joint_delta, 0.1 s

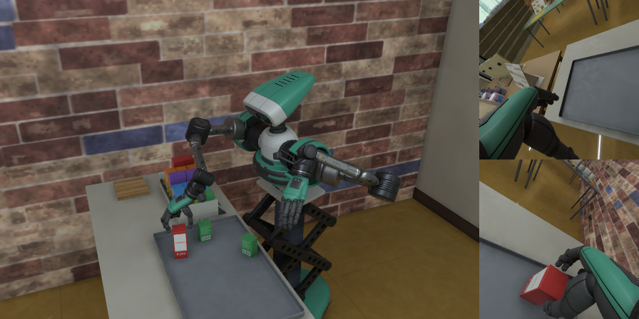R joints 113 -1 -105 73 71 -84 98, 573 89 953, 0 0 -100, 93 -36 -1, 63, tips 15 7 124, 24 86 126, 6 86 125, -10 40 66, -22 39 60. L joints 108 118 -59 144 88 -95 53, 299 402 1086, -1 1 -100, -87 -50 0, 96, tips 15 12 123, 21 -106 124, 4 -106 125, -13 -107 122, -28 -104 102. Torso joints 216. Base. Camera 1098 1378 1914, -47 -76 -44, -85 53 0

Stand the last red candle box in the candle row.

R488500494503489506509499t500501500i500499500m500499500r500500499l500500500 B500500500
